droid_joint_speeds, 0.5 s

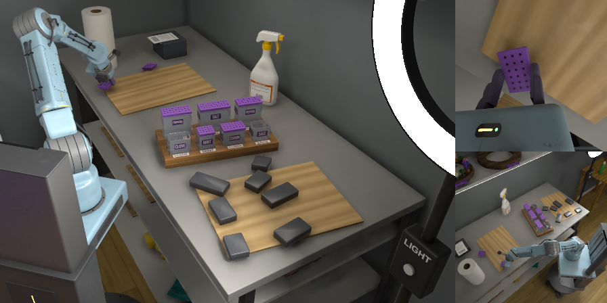R joints -43 46 -39 98 43 26 152, 662 157 46, 47 -1 -88, -2 -100 0, 45. Torso joints 586. Base. Camera -869 -665 936, 79 17 -59, 23 -97 3

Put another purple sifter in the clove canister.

[-0.01, -0.34, -0.16, -0.05, -0.54, 0.57, -0.32, 0.50, 0.000, 0.000, 0.000, 0.000]
